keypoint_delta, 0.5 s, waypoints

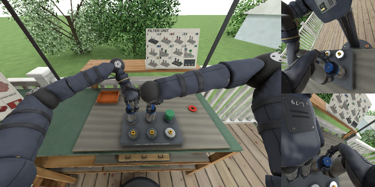R 59 393 333, 0 100 1, 39 -1 92, 42, tips 15 18 124, 23 75 125, 6 76 125, -10 40 66, -21 39 60. L -57 395 331, 0 100 0, -64 0 77, 43, tips 15 -18 124, 24 -75 125, 6 -76 125, -10 -40 66, -21 -39 60. Base. Head 3 42. Camera 1409, 0 67 74, 100 0 0

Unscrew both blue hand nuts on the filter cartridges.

R500500501507500515492501482t500512500i500489500m500488500r500500500l500500500 L500499500512500486489500514t500488500i500511500m500511500r500500500l500500500 B500500500
